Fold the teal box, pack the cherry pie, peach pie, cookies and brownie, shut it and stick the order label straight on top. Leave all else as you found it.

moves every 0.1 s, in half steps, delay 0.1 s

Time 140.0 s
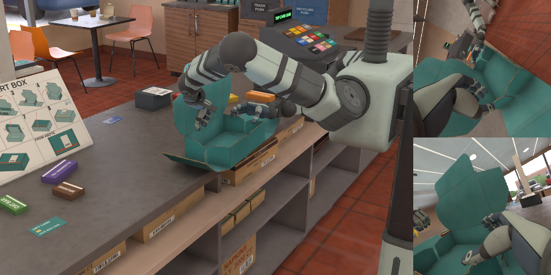C523 R531653665444517419418474551074t512497604i518584605m503583605r489584603e630613693 L493638603490598515454509411021t513477604i518443605m504443605r489443602e516561521

Rt486495496 L434488414525506456500t500499501i500502501m500504501r500504500
R503520497t487495496 L441516414534504466500i500501501
Rr497500499 L451540421538502477500t500499501i500503501m500504500r500503500
Rt489495497r497500499 L463552434536502482500t500497499i500502499m500502499
Rt490495497 L472558449530502485500t501486495i500508498m500505498r500503500
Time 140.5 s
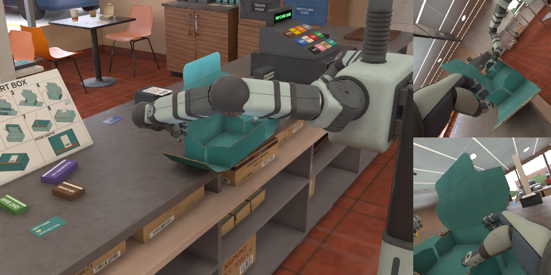C523 R531653665444517419418474551076t511495604i518584605m503583605r490584602e630613693 L478640582521589541459546421013t513473605i518448605m504448605r489448602e512581507

Rt492495497 L484570467525502487500t500498500i500502500m500503500
R506520500t492495497 L497580481523502488500t500495499i500503500m500501500
Rt493495497 L507584494520500489500t501488495i499507497m500503498r500502500
R507520499t495494498 L512580507515500491500t500503501i500501500m500501500
Rt497494498 L517570520511500494500t500498500i500502500m500501500
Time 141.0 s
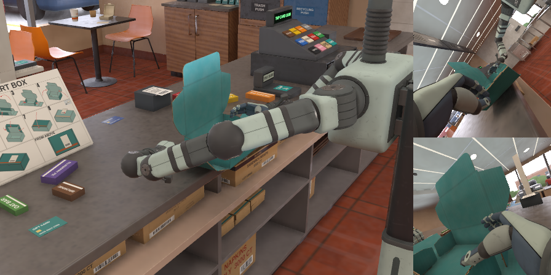C523 R531653665444517419418474551076t513495604i518584605m503583605r490584602e630613693 L476658576531575558464566434000t513462601i517454604m504452604r489451602e510608506

R507520499t498495498 L521562528509500495500t500505502i500498501m500499501
R504518500t497498499 L518546525506500496500t500504502i500499501m500500501
R504518500r495499501 L510522513t501495498i500503499m500502500
R504520500t499501500 L503506503t500503502i500499501m500500501
Rt498502500r494498502 Lt500503501
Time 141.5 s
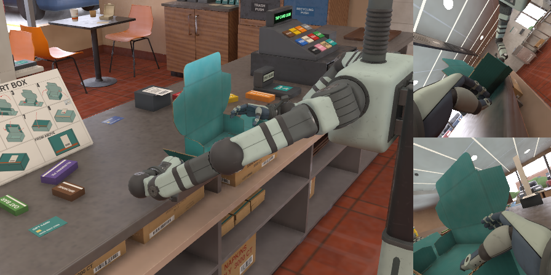C523 R531654665444517419419472551080t510491602i518584605m504584605r492586601e630614693 L479670581534571562466571438000t513465603i517454604m504453605r489452602e511621512

R503520499t498503501r494497502 L501500503i500498501
Rt499503501r493496502
R504522502t499503501r493495501
Rt498502500r493495501
Rt498501500r492495501 L503498503
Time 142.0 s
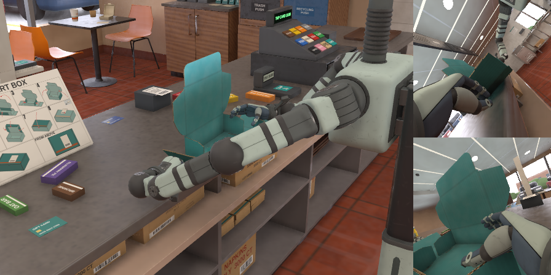C523 R531655665444517419419471551076t511495604i518584605m504583605r493585602e629614693 L479670581534571562466571438005t513469605i517452606m504452605r489452602e511621512

Rt499500500 L502498505
Rr492496501
Rr492495501
Rr491495500
Rt497499499
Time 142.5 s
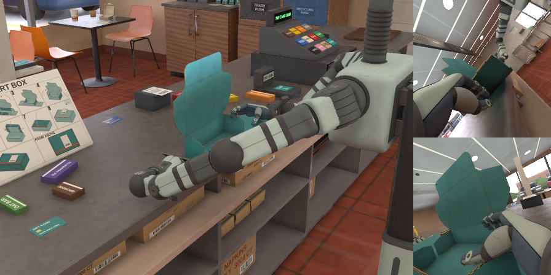C523 R531655665444517419419471551075t513496604i518584605m504583605r492584602e629614693 L479670581534571562466571438005t513469605i517452606m504452605r489452602e511621512

hold
Rt497498499r490497501 L506504511t500501500i500499500m500498500r500498500
L515512526t499500500i500500499m499500500r501500500
Rr490497501 L520510535500498500500t500503500i500497500m500497500r500496500
Rr489497501 L522502535t500502500m500498500r500498500
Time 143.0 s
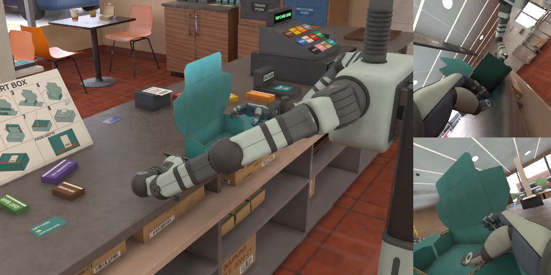C523 R531654665444517419419471551075t511496604i518584605m503583605r491584602e629614693 L481671584534571562467571438006t512470605i517452605m503451605r490451602e511621513

L520490535t500503500i500496500m500496500r500497500
Rt499500500 L521482533503500499500t500503500i500497500m500496500r500497500
R504524500494500493500 L519478532505500498500t500503500m500496500
R505524498493500495500t499501500r489495501 L519480532508500497500t500503500i500497500m500495500r500497500
R504522500494500498500t498501500 L519480532509500495500t500503500r500497500
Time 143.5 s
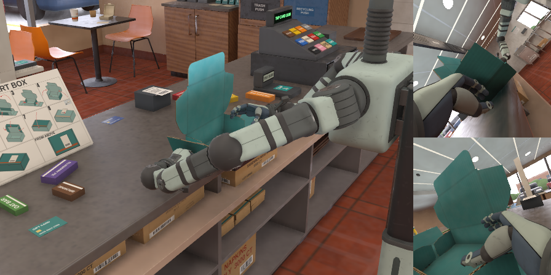C523 R531654665443517419419470551075t512496604i518584605m503583605r489583602e629614693 L486668592534569564468573439015t512474605i518447605m503446605r489447602e510618512

R504520500494500498500 L521484533511500494500t500503500i500497500m500496500
R505520498495500496500t498500500r492497500 L521488533514500493500t500503500i500497500m500496500r500497500
L523492534515500491500t500506500i500494500m500493500r500495500
R504522500r493498500 L522492535514500493500t500508500i500492500m500489500r500492500
R504522500493500495500r493499500 L524492536514502493500t500509500i500492500m500487500r500492500
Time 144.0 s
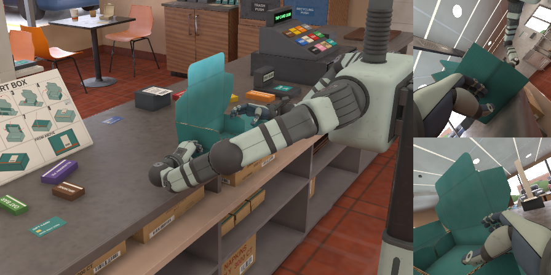C523 R531654665443517419420468550074t512497604i518584605m503583605r487582602e629615692 L491664600538559572473581448026t512479605i518442605m503441605r489441602e511622514

L518494529510502496500m500489500r500494500
Rr494499500 Lm500492500
Rt499499500 L504500506
R503520497r495498501 Lm500497500
Rt499499500 Li500499500r500499500
Rr496497501 L502492505501500498500t501504500i500495500m501495500r500496500
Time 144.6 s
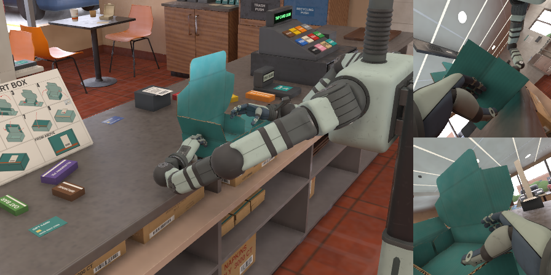C523 R531654665443516420420468550075t512496604i518584605m503583605r487585602e629615692 L494662605540553575475585454042t512487605i518435605m503430604r489434602e512626516

Rt498499499 L506476507503500497500t500502500i500497500m501496501r500497500
Rr496496500 L507468509503500497500t500504500i500496500m500495501r500496500
Rr496496500 L507466509503500499500i500499500m500496501r500498500
Rt499500500r496496501 L507468509t500504500i500496500m500495500r500496500
Rt501500501 L509472510i500499500m500495500r500498500
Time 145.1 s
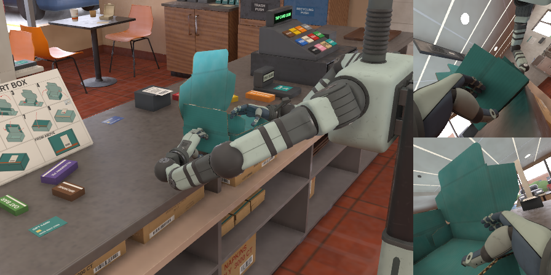C523 R531655665443516420420468551075t511496604i518584605m503583605r489585602e629616692 L495657606541550576477587456049t512491605i518431605m504427605r489430602e512624515

Rt502500501 L508476512t500504500i500496500m500495500r500496500
Rr496496501 L510482513r500499500
L512486514t500504500i500495500m500494500r500496500
Rr497495501 L511488515i500495500m500496501r500499500
L510492517497502503500t500504500i500493500m499494501r500496500e496492505
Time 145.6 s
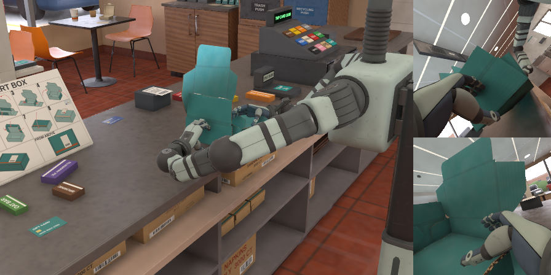C523 R531655666442516420420468551076t512495605i518584605m503583605r489585602e629616692 L497651609541550576477586456058t512495605i518427605m504423605r489426602e511621514

L509500519488504508500i500493500m499496501r500498500e492482508
L510510522477504512500t500504500i500492500m499494500r500495500e486462513
L514522528467504516500t500504500e482448523
L515530532464504519500t500505500i500494499m500494499r500494500
Rr497495502 L515534530463502521500t500502500i500495499r500499500
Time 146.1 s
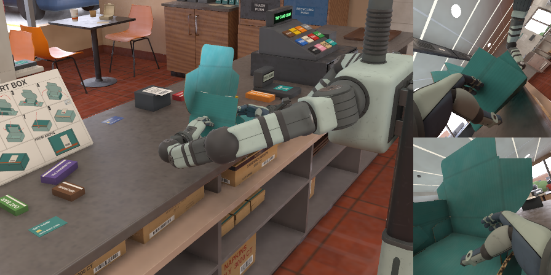C523 R531655665442517420420468551076t512495605i518584605m503583605r489585602e629616692 L499652613538563568469578446071t512501605i518418606m503416605r489421602e508613515

L515532526463500521500t500499500i500501499m500502500
L513526521463498521500t501489501i499503501m500503501r500504500
Rr496494502 L511520515468500519500t501477500i499509501m500507501
L507516509474500515500t502462495i499517500m500509500r500503500
L506512507480500511500t503458488i499523497m500511498
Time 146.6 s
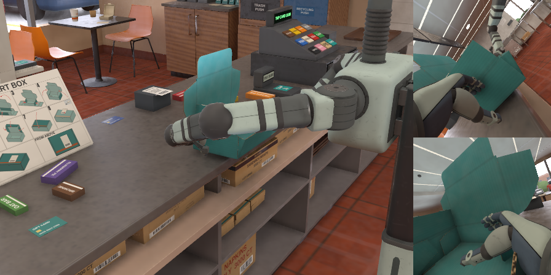C523 R531655665443517420420468550076t512495605i518584605m503583605r490584602e629615692 L501660616526585545457552426057t513494606i518425607m504424606r489421602e505601521

Rr496496501 L505510504483500510500t499515499i500495498m500494499r500501500
L506510502485500509500t499530503i500485499m499489501r500499500
Rr496497500 Lm499487501
Rt500499499 Lm499487500
Rr496498500 L506504507m500487500
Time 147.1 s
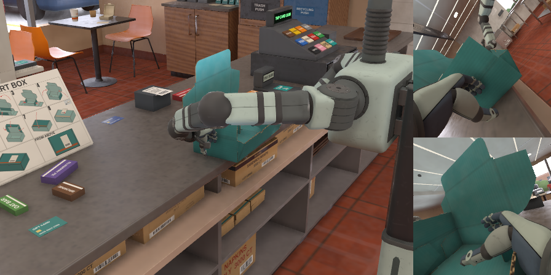C523 R531655665443517420419469550076t512496605i518584605m503583605r489582603e629615692 L500662616519592535454540420053t513493605i517425606m503429605r489423602e505596524

Lm500487500
Rr496498500 Lm500489500
Rr496499500
Lt500501500m500493499
Rt500500501r497499501 L494498489t500497500i500504500m500502500r500504500
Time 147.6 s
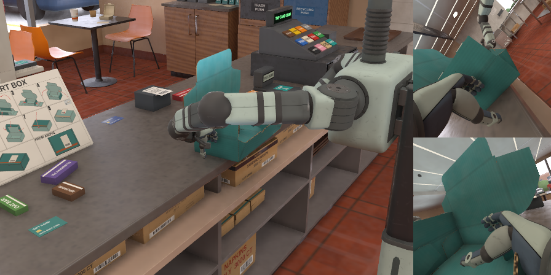C523 R531655665443517419419469550076t513495604i518584605m503583605r489582602e629615692 L501663616519592534454539420063t513498605i517423605m503422606r489423602e505596524

Rr497499501 L479496467t500496500m500504500
L466496447i500505500m500505500r500505500
L463496439t500496500i500504500m500504500r500504500
L455494431t500496500i500504500m500505500r500505500
Rt501501500 L447490419i500504500m500505500
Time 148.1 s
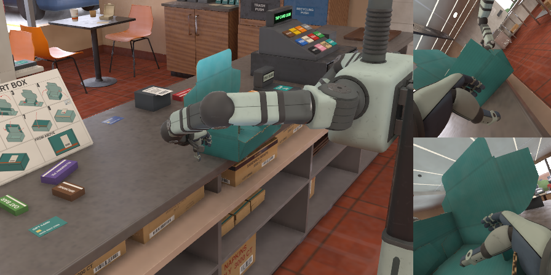C523 R531655665443517419419469550076t513495605i518584605m503583605r489584602e629615692 L495662607519592534454539420055t513494605i517429605m503425606r489428602e506595519

L456466434496498500500t500497500i500504500m500505500r500504500
L474434463492496503500t500497500m500505500r500503500
Rt500500499 L493410497487496505500t500496500i500503500m500505500r500503500e510448491
L505400519483496508500t500496500i501503500m500505500r500503500e509444504
L521410548481496509500t500496500
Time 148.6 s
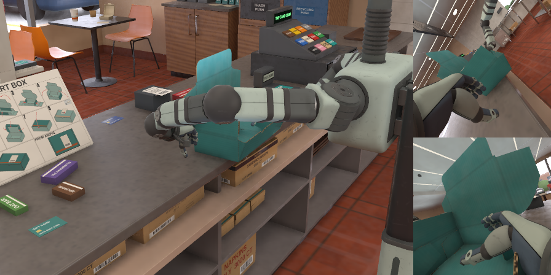C523 R531655665443517419419469550075t513496605i518584605m503583605r489584602e629615692 L485651594517594530455534418044t513489605i517434605m503433606r489434602e509587511

Rt499499500 L535428576476496511500i500503500r500502500
L544458592476496516500t499500500i500501500r500501500
L546484596479496519500t500498500i500501500m500501500r500501500
L549514595484496522500t500497500i500502500m500502500r500502500
L548536592490496524500t500499500i500501500m500501500r500501500
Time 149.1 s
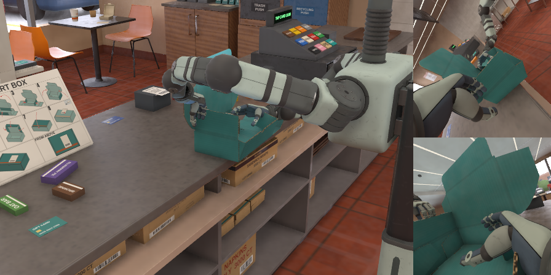C523 R531655665443517419419469550076t513495604i518584605m503583605r489584602e629615692 L493636612504599512455512411037t513486605i518437605m503436606r489436602e510572525

Rt499500500 L542554576493498521500t500497500i500503500m500503500r500503500
L531558554496498516500t500496499m500502499r500505500
L519564532t500492498i500504499m500503499
L509568515500500504500t501488498i500506499m500503499r500506500e488540528
L503566503499500502500t501489498i500504499
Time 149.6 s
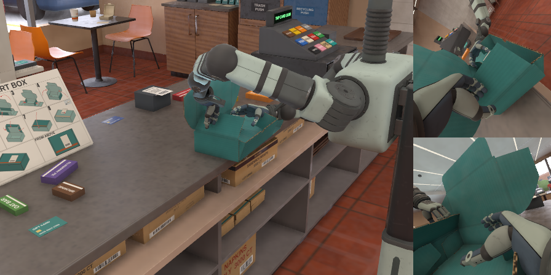C523 R531655665443517419419469550076t512495604i518584605m503583605r489584602e629615692 L502648629488599505457500410027t513481604i518442605m503440605r489441602e510572542

L500566496t501490498i500501501m500503500
L496580490t500492498i500498502m500501501
L494594482t500496499i500495504m500498503r500503500
R493504501500500500500 L492504503501500498500t499502501i500490506m500495505
Rt500499500 L494504504r500502500
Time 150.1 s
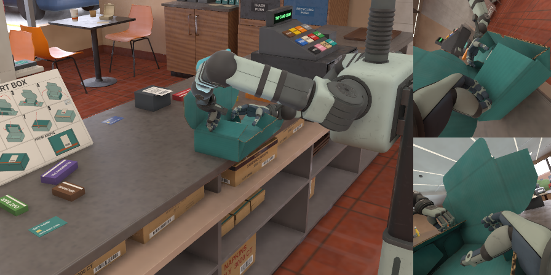C523 R532655665444517419419469550076t512495604i518584605m503583605r489584602e629616692 L503652632486599510456503410003t514469602i517457599m504450600r490447602e508577544

Rr498499500 Lt500501501i500492504m500497503r500503500
L501510498497500501500t500497500i500495503m500500501r500503500
Rt500501500 Lt500495499i500496502m500501501r500503500
Lt500495499i500497502m500502501
Rr499501500 Lt500494498i500498501m500502500r500502500
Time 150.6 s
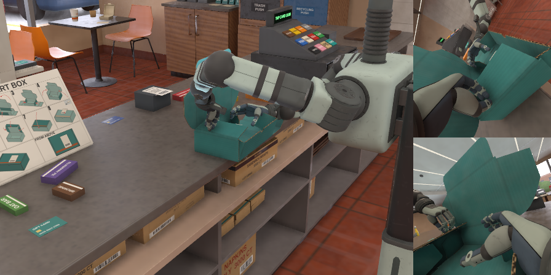C523 R531655665444517419419467549076t512495604i518584605m503583605r488583602e629615692 L502652633486599510456503410004t513468602i517455602m504448604r490450602e508576543

Lt501494498i500499501m500503500r500502500
Rr499501500 Lt501494498i500499501
Rr499501500 Lt500502501i500496503m500500501
Lt500505502i501494503m500498501r500501500
Rt501499500r499501500 Lt500504502i501495503m500499501r500502500
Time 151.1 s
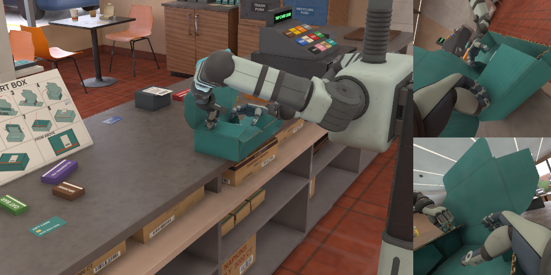C523 R531655666444517419419468549075t512496604i518584605m503583605r489584602e629615692 L502652633486599510456503410000t513466602i517456602m504451604r490453602e508576544

Lt500499500i500497502m500501500
Rr499500500 Lt501492498i500500501m500502500
Lt501489496i500501500m500503499r500501500
L498510495i500501500m500503499r500501500
Lt500500501i500497502m500500501r500501500
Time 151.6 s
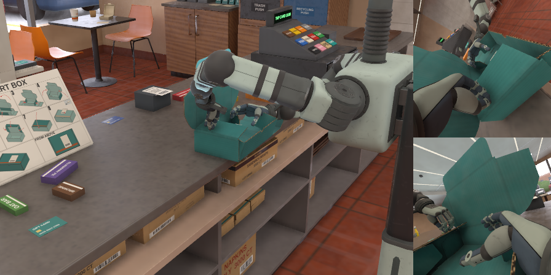C523 R531655666444517419419468549076t513495604i518584605m503583605r490584602e629615692 L502652633486599510456503410000t513465602i517457603m504453604r490455602e509576544

Rt500501500 Lt500502501i500496502m500499501r500501500
Lr500501500
Lt501499500i500497502m500501500r500502500
R500500500493500495500t499499500i500501500m500501500r499501500 Lt501493498i500500501m500502499
R500496500489500489500 Lt502488496i500503500m500504499
R499492502484500487500t499498500r499502499 Lt501492497i500501500m500502499
R498490504482500486500t500499500m500501500 Lt501500500i500497501m500500501
